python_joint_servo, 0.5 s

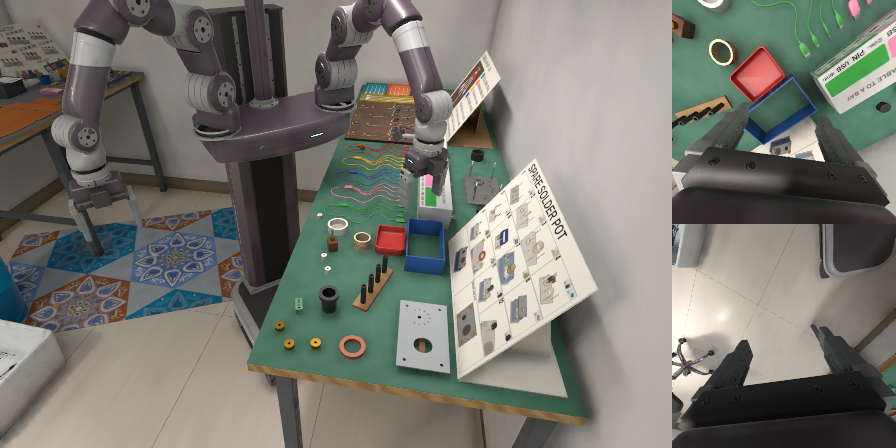R joints 60 13 38 96 0 33 -60, 239 -500 939, 0 0 -100, 0 100 0, 94. L joints -2 33 18 88 0 41 2, 496 174 947, 0 0 -100, 0 100 0, 94. Torso joints 723. Base. Camera 1131 -452 1482, -70 42 -58, 51 86 0
right.servo_j([1.051, 0.228, 0.671, 1.669, 0.000, 0.575, -1.051])
right.gripper.move(0.094)
left.servo_j([-0.032, 0.577, 0.307, 1.544, -0.001, 0.713, 0.034])
left.gripper.move(0.094)
torso.move(0.723)
base.move(0.000, 0.000, 0.000)

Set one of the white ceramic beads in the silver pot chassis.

right.servo_j([1.050, 0.228, 0.671, 1.669, -0.001, 0.575, -1.050])
left.servo_j([-0.219, 0.587, 0.344, 1.566, 0.005, 0.645, 0.104])
left.gripper.move(0.066)
base.move(0.000, 0.000, -0.001)
